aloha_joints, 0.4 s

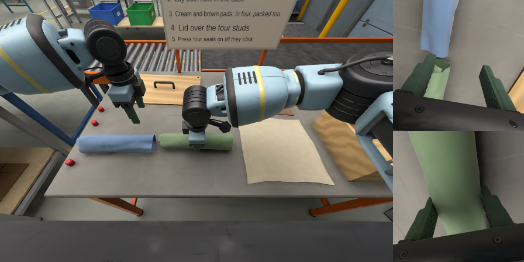R joints 123 12 -107 98 82 -73 -1, 489 -3 36, 17 -1 -99, -99 1 -17, 56. L joints 123 40 -89 99 93 -93 -30, 526 192 144, 1 0 -100, 100 0 1, 61. Torso joints 382. Base. Head 0 53. Camera 197 0 476, 60 0 -80, 0 -100 0
[2.150, 0.691, -1.559, 1.732, 1.629, -1.619, -0.527, 0.56, 2.147, 0.205, -1.870, 1.713, 1.424, -1.282, -0.019, 0.50, 0.382, 0.000, 0.000, 0.000, 0.001, 0.925]

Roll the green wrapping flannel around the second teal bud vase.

[2.147, 0.691, -1.560, 1.731, 1.628, -1.617, -0.527, 0.56, 2.101, 0.179, -1.812, 1.499, 1.691, -1.367, -0.268, 0.46, 0.383, 0.000, 0.000, 0.000, 0.001, 0.925]
